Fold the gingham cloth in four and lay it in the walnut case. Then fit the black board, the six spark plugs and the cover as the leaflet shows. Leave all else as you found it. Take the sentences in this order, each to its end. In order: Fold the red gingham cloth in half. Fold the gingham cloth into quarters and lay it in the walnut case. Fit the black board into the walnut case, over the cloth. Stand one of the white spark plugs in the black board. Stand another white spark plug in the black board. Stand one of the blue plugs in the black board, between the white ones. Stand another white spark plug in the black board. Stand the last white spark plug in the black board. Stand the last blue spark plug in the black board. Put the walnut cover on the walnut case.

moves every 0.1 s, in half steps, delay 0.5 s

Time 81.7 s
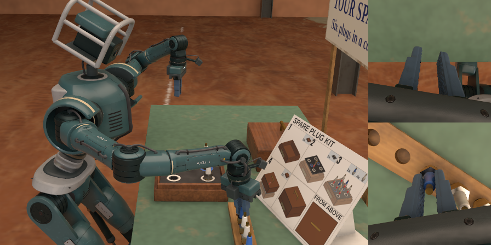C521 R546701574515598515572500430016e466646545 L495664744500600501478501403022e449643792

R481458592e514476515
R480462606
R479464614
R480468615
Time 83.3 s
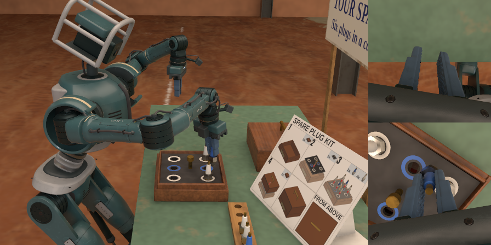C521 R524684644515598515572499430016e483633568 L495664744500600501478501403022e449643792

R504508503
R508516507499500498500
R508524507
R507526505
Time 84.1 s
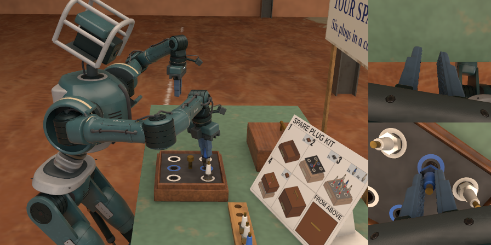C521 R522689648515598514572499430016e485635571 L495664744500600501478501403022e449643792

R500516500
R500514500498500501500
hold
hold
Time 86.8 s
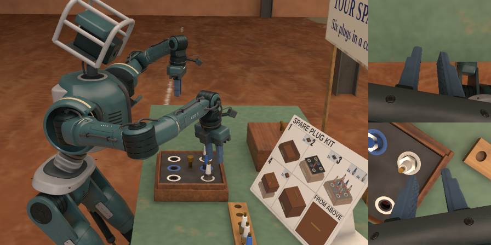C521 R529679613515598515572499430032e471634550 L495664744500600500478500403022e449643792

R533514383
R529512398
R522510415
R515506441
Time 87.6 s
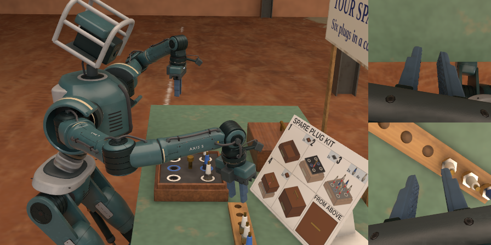C521 R542685564515598515572500431032e461640541 L495664744500600501478501403022e449643792

R501500502
hold
hold
hold
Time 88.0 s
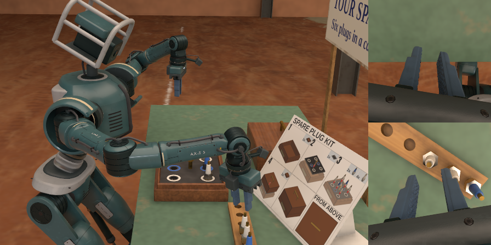C521 R544685559515598515572500431032e462640541 L495664744500600501478501403022e449643792

R501500502
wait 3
R501508502
R504520503
R504534504
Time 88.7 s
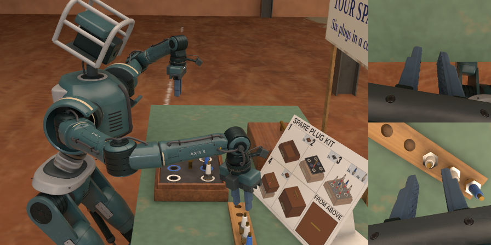C521 R544685559515598515572500430032e462640542 L495664744500600501478501403022e449643792

R507544505501500502500e504512504
R509550509
R506548508
R504536504
R504522503500500500469
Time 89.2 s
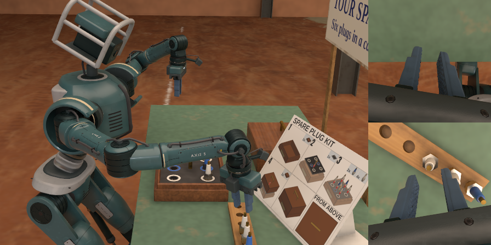C521 R544689560515598515572500430032e462642542 L495664744500600501478501403022e449643792

R502514504
R501506502
R500502500
hold
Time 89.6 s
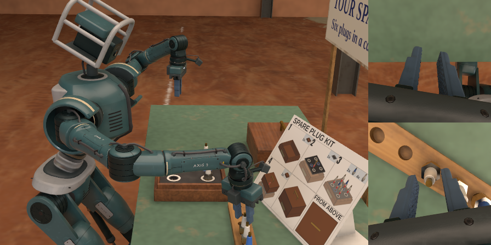C521 R546699561514598515572501430032e464645543 L495664744500600501478501403022e449643792

hold
R500488500
R499474503
R488458521
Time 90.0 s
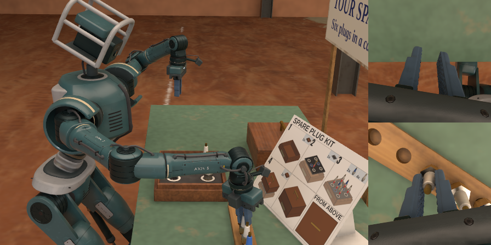C521 R546701562514598515572501431015e464646543 L495664744500600501478501403022e449643792

R474452542
R457458571e479474486
R445466595502500499500
R439468605
R438468607
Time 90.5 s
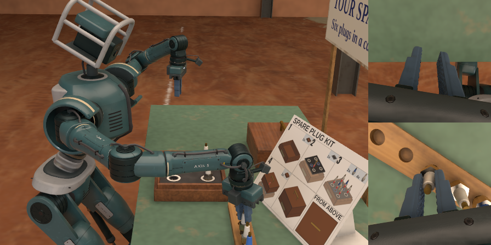C521 R545696564514598515572501430015e463644543 L495664744500600501478501403022e449643792

R435474611
R435476611
R433480612
R433486612e532476529
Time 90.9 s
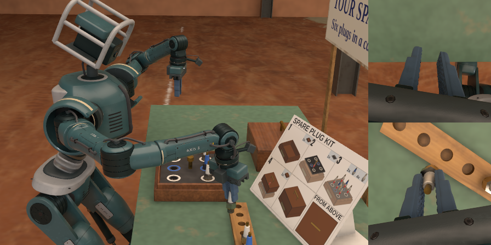C521 R534688582515598515572500430015e459640540 L495664744500600501478500403022e449643792

R435490611
R436492613500500500500
R439496614
R441498615
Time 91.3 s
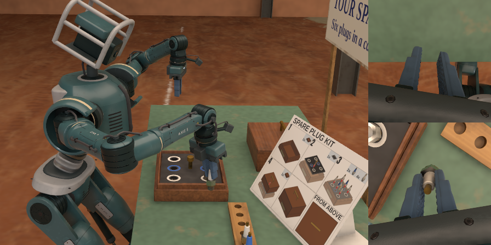C521 R519683606515598515572500430015e462637542 L495664744500600501478501403022e449643792

R445504617e559476587
R450508615
R459514606
R470516587
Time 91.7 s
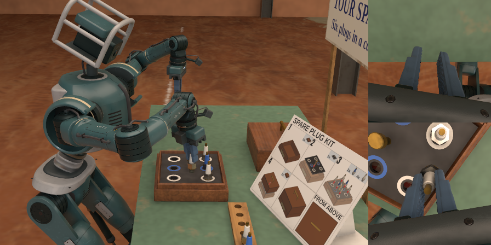C521 R505681631515598515572500430015e472632552 L495664744500600501478501403022e449642792

R480514559
R488508535
R496504515
R500500504
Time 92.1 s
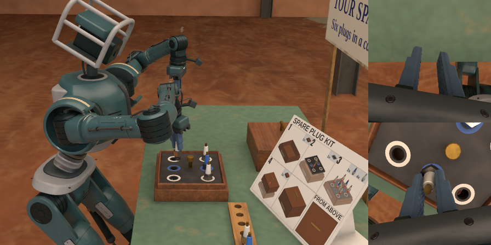C521 R494683656515598515572500430015e484628573 L495664744500600501478501403022e449643792

hold
hold
hold
hold
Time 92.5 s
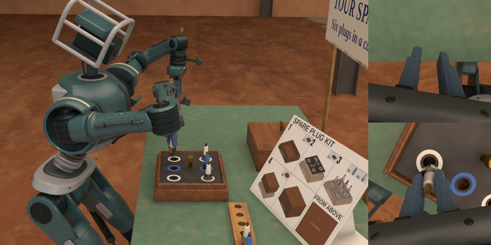C521 R491685665515598515572500430015e488628582 L495664744500600501478501403022e449643792

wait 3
R504508503
R508516507501500502500
R509522509
R505526506501500502500
R504528503
R503528501
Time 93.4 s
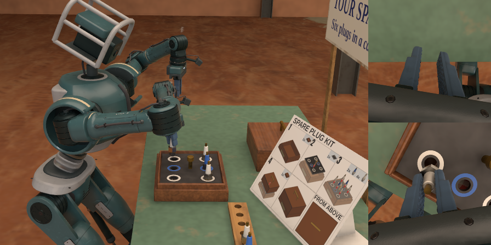C521 R491686665515598515572500430015e488629582 L495664744500600501478501403022e449643792

R500526500
R502526499
hold
hold
